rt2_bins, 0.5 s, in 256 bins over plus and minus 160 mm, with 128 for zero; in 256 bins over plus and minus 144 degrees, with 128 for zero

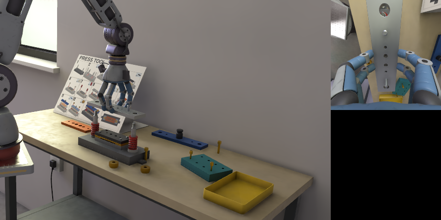R 695 87 965, 1 0 -100, 92 40 1, 49, tips 19 -33 146, 18 32 146, -18 32 146, -18 -33 146. Camera 214 -1160 1308, 46 85 -25, 89 -46 8

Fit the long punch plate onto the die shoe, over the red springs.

0 126 128 122 128 128 129 186 128 128 128 128 128 128 128 128 128 128 128 128
